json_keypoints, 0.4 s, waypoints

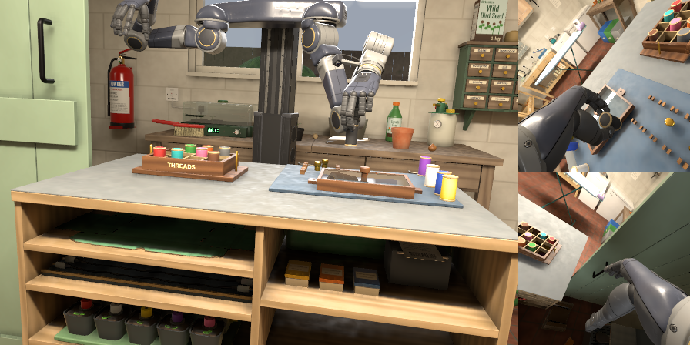R 405 -310 1280, 0 0 -100, 100 0 0, 96, tips 15 -12 123, 21 106 124, 4 106 125, -13 107 122, -28 104 102. L 469 405 1046, 0 1 -100, -98 18 0, 25, tips 15 -25 124, 24 -65 125, 6 -65 125, -10 -43 56, -22 -42 51. Base. Camera 1576 576 1115, -92 -35 -18, -36 93 5
{"right": {"points": [404.7, -310.0, 1399.7, 346.5, -309.9, 1279.8, 462.5, -310.0, 1279.6], "thumb": [15.0, -12.1, 123.1], "index": [21.1, 105.7, 124.2], "middle": [4.0, 106.3, 125.3], "ring": [-12.5, 106.7, 121.6], "little": [-28.1, 104.4, 102.2]}, "left": {"points": [469.2, 404.1, 1165.6, 446.8, 409.1, 1045.7, 491.1, 400.9, 1045.6], "thumb": [15.4, -24.8, 124.5], "index": [23.6, -64.6, 125.4], "middle": [6.3, -65.1, 125.1], "ring": [-10.1, -43.4, 55.7], "little": [-22.1, -41.7, 50.6]}, "base": [0.0, 0.0, 0.000]}

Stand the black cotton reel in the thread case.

{"right": {"points": [404.9, -310.3, 1399.5, 346.7, -310.2, 1279.7, 462.7, -310.2, 1279.4], "thumb": [14.9, -12.0, 123.1]}, "left": {"points": [518.9, 261.9, 1159.6, 504.4, 267.0, 1039.6, 533.1, 257.0, 1039.6], "thumb": [16.2, -36.1, 122.1], "index": [22.6, -58.1, 123.6], "middle": [6.2, -60.9, 123.9], "ring": [-10.2, -43.0, 55.8], "little": [-21.7, -41.7, 50.5]}, "base": [0.2, 0.2, 0.000]}
